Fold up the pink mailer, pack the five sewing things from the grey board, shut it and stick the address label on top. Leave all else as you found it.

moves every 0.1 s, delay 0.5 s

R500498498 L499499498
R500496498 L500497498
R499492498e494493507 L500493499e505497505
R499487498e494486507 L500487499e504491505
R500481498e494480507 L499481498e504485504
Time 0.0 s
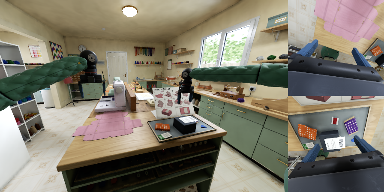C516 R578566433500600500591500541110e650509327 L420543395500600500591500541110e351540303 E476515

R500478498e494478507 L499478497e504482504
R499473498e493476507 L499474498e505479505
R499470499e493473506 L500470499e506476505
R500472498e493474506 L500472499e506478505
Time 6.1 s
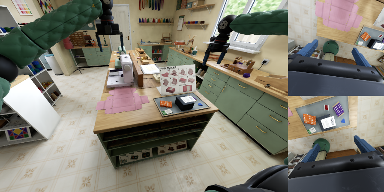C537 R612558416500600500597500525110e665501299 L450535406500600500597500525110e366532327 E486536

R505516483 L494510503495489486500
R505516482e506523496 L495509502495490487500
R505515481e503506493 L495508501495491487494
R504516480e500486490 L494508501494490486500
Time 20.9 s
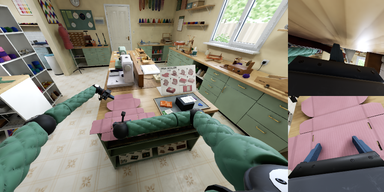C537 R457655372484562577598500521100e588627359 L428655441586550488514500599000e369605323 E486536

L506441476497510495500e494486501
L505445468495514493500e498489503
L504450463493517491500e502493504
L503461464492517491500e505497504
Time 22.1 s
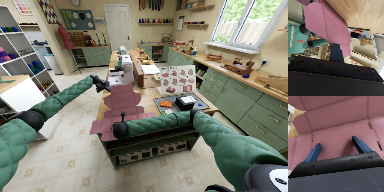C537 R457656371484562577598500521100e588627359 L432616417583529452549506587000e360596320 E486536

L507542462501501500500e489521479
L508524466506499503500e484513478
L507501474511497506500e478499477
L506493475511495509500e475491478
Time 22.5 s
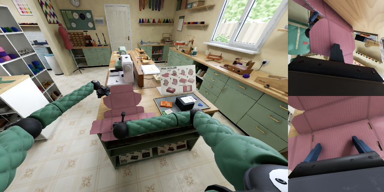C537 R457656372484562577598500521100e588627359 L433628407581526447553507584000e357604314 E486536

L505494476509494510500e476489479
L505497476507494510500e479489481
L505501477506494511500
L505505480505494511500
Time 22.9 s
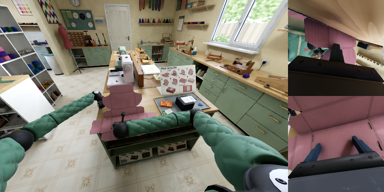C537 R457655371484562577598500521100e588627359 L435645393580528448553505584000e349611303 E486536

L503506486505494509500
L497501499507496500500
L489495513509498491500
L481498519514498487500
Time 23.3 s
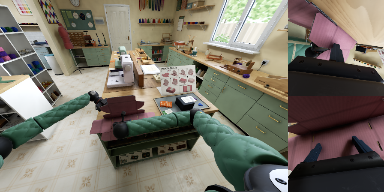C537 R457655372484562577598500521100e588627359 L438643383579546459546500589000e338607292 E486536

L476503517519498488500
L473507511525499492500
L475506506529500496500e490509474
L479505502530501500500e489505474
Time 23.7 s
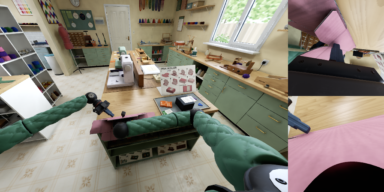C537 R457655372484562577598500521100e588627359 L438645378577557470539496592000e332604286 E486536

L484503499529502502500e491505477
L490502497524503503500e493504482
L495500496519504504500
L498499495516504505500
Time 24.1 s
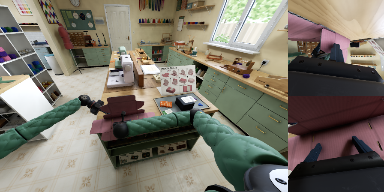C537 R457655372484562577598500521100e588627359 L427647385586549489534460585000e328611274 E486536

L501498494516505506500
L504497491520508508500
L508495488523511510500
L516493486522512511500
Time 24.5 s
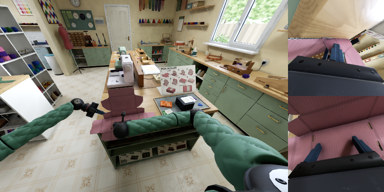C536 R457655372484562577598500521100e588627360 L422648385585552504537434566000e325611267 E486536

L522492486519512510500
L530493491511508506500
L534495496504503502500e508503516
L532498503
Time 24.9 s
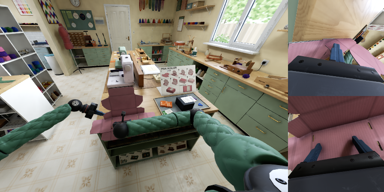C537 R457655372484562577598500521100e588627359 L421648382581558512548424543000e323611262 E486536

L524500509
L515501507
hold
hold
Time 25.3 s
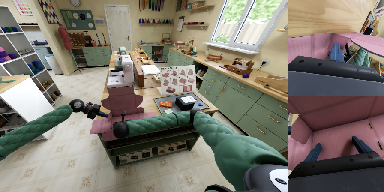C536 R457655372484562577598500521100e588627360 L430646378575564516563423514000e322610262 E486536

hold
hold
hold
L502498500
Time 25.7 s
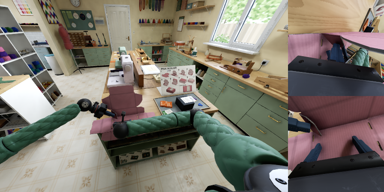C537 R457656372484562577598500521100e588627359 L440646380575564516563423513000e326612268 E486536

L503498500
hold
hold
hold
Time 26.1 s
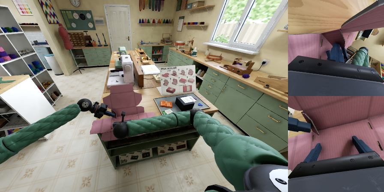C536 R457656372484562577598500521100e588627360 L440646380575564516563423513000e326612268 E486536

L502496485499500505500
R502510499 L503494473498500510514
R504498495494500499500 L505494476498500513507
R506486490492500498500 L508497487497500514511
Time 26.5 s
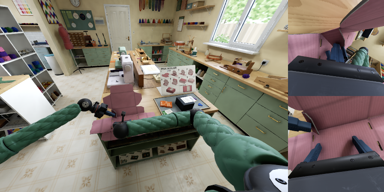C537 R457656372484562577598500521100e588627360 L440646380575564516563423513000e326612268 E486536

R507481488493500498500 L510497495496500517500
R510485485494500499493e502494502 L512497498495501521521
R520493478494500499500e511497498 L514500499495501524500
R529498470492500499472e520502493 L514504501495500526521e526482551
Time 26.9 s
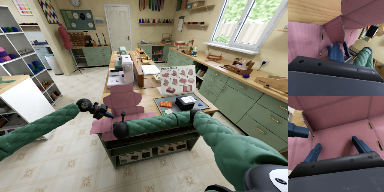C537 R458655371484564575598500521100e589627359 L441645372567573515571431515011e324607267 E486536

R534501464491500498500e524505489 L514510502495500526500e529485552
R537502461490500498469e527505487 L514515503495500525527e534489549
R538503460490501498500e529505485 L513522503495500522500
R537503462491501498469e529504485 L510523502496500519532
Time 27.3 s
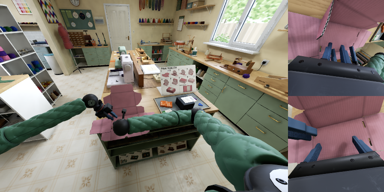C537 R463650364485571569598500521099e591625359 L445644371544589509588455518026e329601281 E486536

R532503468492500498500e526502486 L506519501498500511500
R525504474493500498482e521502489 L503515499499500504500
R515503484e514500493 L499513499
R507504492 L500512498
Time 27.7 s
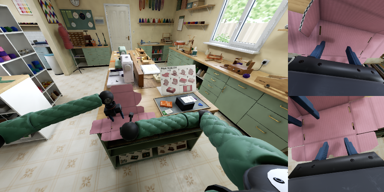C537 R475650351487579559598500521046e599627355 L450650372514599503597486520073e337596296 E486536

R503506499 L500512498500500500500
R501509503501500500495
R498521512505500501500
R496528520508500502500
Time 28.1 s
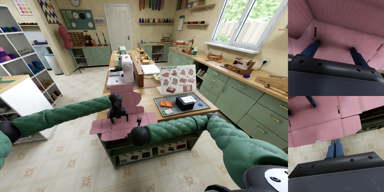C537 R487652339489585551598500521004e608628349 L451657372500600500598500521100e344596305 E486536

R497510518506500501500
R498484512e499489508
R497470511e496484513 L500512498
R496470514e496485512
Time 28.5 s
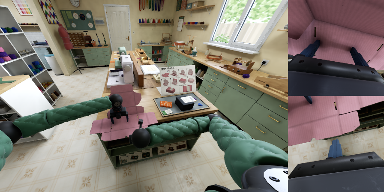C537 R488655340489585552598500521000e612629349 L451657373500600500598500521100e345597307 E486536

R495473519e497486511
R495476523e498485511
R494483526e499487509
R494489530e500489507
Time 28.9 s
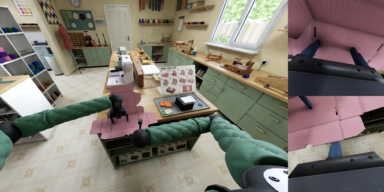C537 R487657346488581557598499521000e613629348 L451657374500600500598500521100e345597307 E486536

R493497531e501491505
R494503530e501494503
R495507524
R497507515500499502500
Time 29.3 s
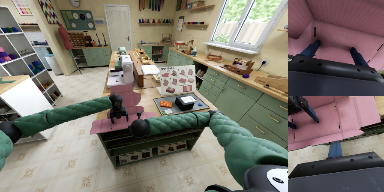C537 R485647356488581557598500521000e611622353 L451657374500600500598500522100e345597307 E486536

R502499493496494508500
R508491473491490515500
R513494464489488518500e554492469
R515501466489488518500e556489465
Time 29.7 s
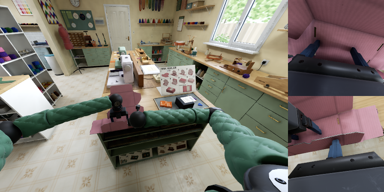C537 R483648366488581557598500521000e612619354 L451657374500600500598500522100e345597307 E486536

R515505475489490515500
R513505485490492513500
R515505494488493513500
R519506500485493514500
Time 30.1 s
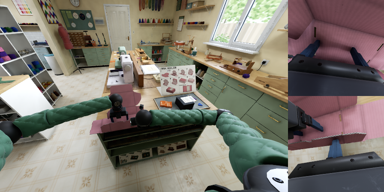C537 R484647361471583548594516529000e621619349 L451657373500600500598500522100e345597306 E486536

R523505505483493515500
R524504507483493516500
R519498515486495513500
R511492524490497507500
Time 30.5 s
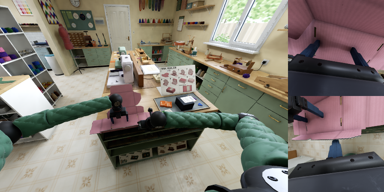C537 R491650353447580527583542537000e646612333 L451657374500600500598500521100e344597307 E486536

R501488528491499503500
R492488526490500502500
R484489523489499502500
R477491518489499503500e476510524
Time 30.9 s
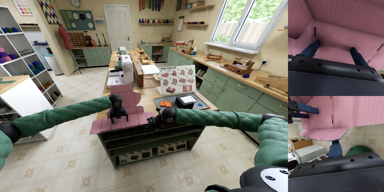C537 R500652357430571504568566531000e660600323 L451657374500600500598500521100e344597307 E486536

R472493511490500502500
R469495504492500502500
R471498497495500501500
R476499491
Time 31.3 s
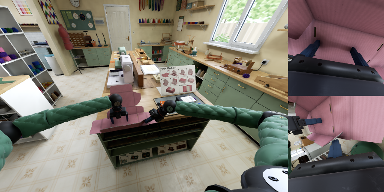C537 R499648367427568495566572524000e658599326 L451657374500600500598500521100e344597306 E486536

R484500491
R492500495
hold
R499499499
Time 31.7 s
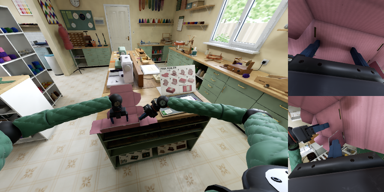C537 R488646370425565484563576514000e648604335 L451657373500600500598500522100e344597306 E486536

hold
hold
hold
R498498498
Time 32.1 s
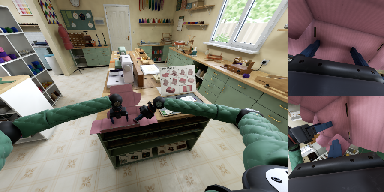C537 R483646368425565484563576513000e643607338 L451657373500600500598500521100e344597306 E486536

hold
hold
R500499503
R506499522501500499500
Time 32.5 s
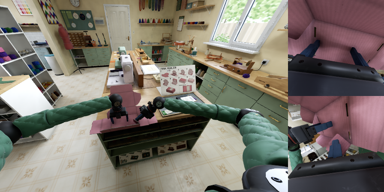C537 R483646368425565484563576513000e643607338 L451657373500600500598500521100e344597306 E486536

R515498542502500497500
R526500549506501489500
R533502545510501481500e497476514
R536502542512502477500
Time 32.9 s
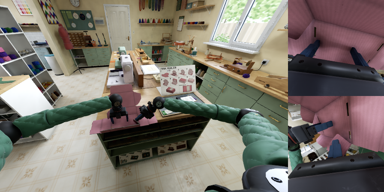C537 R482646368425565484563576513000e643607338 L451657373500600500598500521100e344597306 E486536

R533503540512502477500
R523504539510502482500
R509505537506501489500
R498507533503500494500
